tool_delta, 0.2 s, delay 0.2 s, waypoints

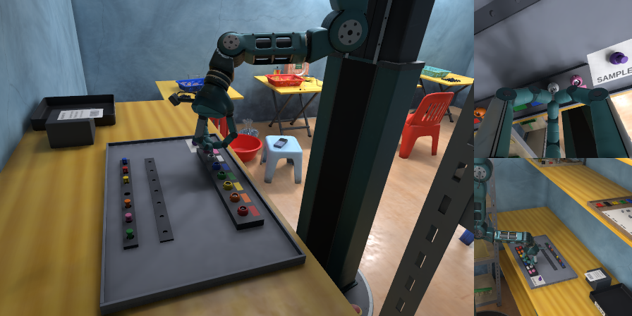R -47 339 700, -1 100 -2, 52 3 86, 6, tips 0 -11 137, 10 6 137, -9 5 137. Base. Camera 394, 2 46 89, 100 -5 0

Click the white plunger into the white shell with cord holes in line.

R500500508500500499494t500514488i483489484m517490485 B500500500
